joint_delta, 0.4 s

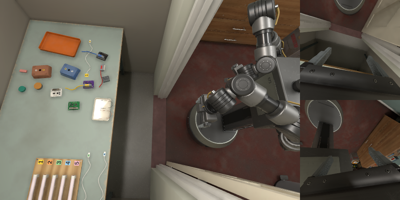R joints 137 6 -98 122 -72 68 -7, 267 -109 304, -39 -34 -85, 51 -85 10, 110. L joints 142 -2 -140 64 -76 67 140, 565 140 395, 0 0 -100, 0 100 0, 110. Torso joints 655. Base. Camera 868 314 1142, -8 -30 -95, -100 1 8

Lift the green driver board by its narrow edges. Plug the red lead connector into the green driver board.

R500498499498499501498500 L500501497499500502498500 B574503551
